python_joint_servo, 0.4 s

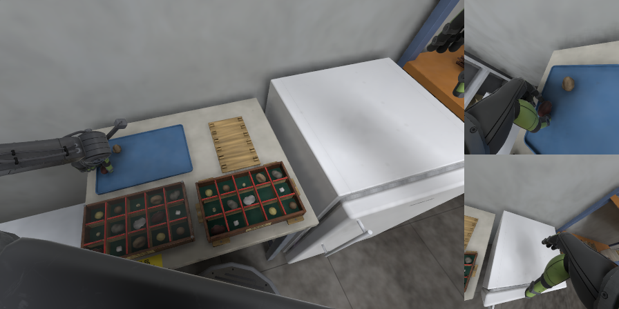R joints 95 58 -59 112 -105 98 -131, 471 -258 443, 0 0 -100, 100 0 0, 96, tips 15 -12 123, 21 106 124, 4 106 125, -13 107 122, -28 104 102. L joints 48 74 -87 100 33 -73 125, 374 504 24, 0 0 -100, -25 -97 0, 18, tips 15 -23 124, 16 -68 124, 6 -44 73, -10 -40 65, -21 -39 59. Torso joints 463. Base. Head 12 56. Camera 92 15 659, 54 11 -83, 20 -98 0
right.servo_j([1.650, 1.013, -1.038, 1.957, -1.825, 1.712, -2.294])
right.gripper.move(0.096)
right.move_thumb(0.015, -0.012, 0.123)
right.move_index(0.021, 0.106, 0.124)
right.move_middle(0.004, 0.106, 0.125)
right.move_ring(-0.013, 0.107, 0.122)
right.move_little(-0.028, 0.104, 0.102)
left.servo_j([0.840, 1.289, -1.520, 1.750, 0.573, -1.273, 2.175])
left.gripper.move(0.018)
left.move_thumb(0.015, -0.023, 0.124)
left.move_index(0.016, -0.068, 0.124)
left.move_middle(0.006, -0.044, 0.073)
left.move_ring(-0.010, -0.040, 0.065)
left.move_little(-0.021, -0.039, 0.059)
torso.move(0.463)
base.move(0.000, 0.000, 0.000)
head.move(0.204, 0.980)

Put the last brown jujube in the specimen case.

left.servo_j([0.836, 1.285, -1.521, 1.747, 0.570, -1.272, 2.178])
left.gripper.move(0.024)
left.move_thumb(0.015, -0.021, 0.124)
left.move_index(0.015, -0.072, 0.125)
left.move_middle(0.006, -0.044, 0.075)
left.move_ring(-0.010, -0.040, 0.066)
base.move(0.000, 0.000, -0.001)
